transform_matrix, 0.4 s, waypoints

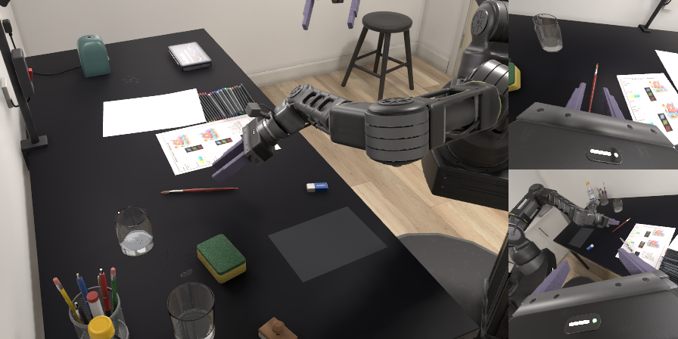R 474 -95 293, -9 84 -54, 99 0 -16, 110. L 604 320 65, 68 34 -65, 44 -90 0, 36. Camera 163 1155 766, 31 -74 -60, -93 -38 -1
right matrix: 0.134 0.987 -0.088 0.474 0.547 0.000 0.837 -0.095 0.826 -0.160 -0.540 0.293; gripper: 0.110
left matrix: 0.581 0.442 0.684 0.604 0.286 -0.897 0.338 0.320 0.762 -0.001 -0.647 0.065; gripper: 0.036

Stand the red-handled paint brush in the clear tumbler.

right matrix: 0.133 0.987 -0.087 0.474 0.547 0.000 0.837 -0.095 0.827 -0.159 -0.540 0.293
left matrix: 0.584 0.441 0.682 0.602 0.287 -0.897 0.335 0.314 0.759 0.001 -0.651 0.061
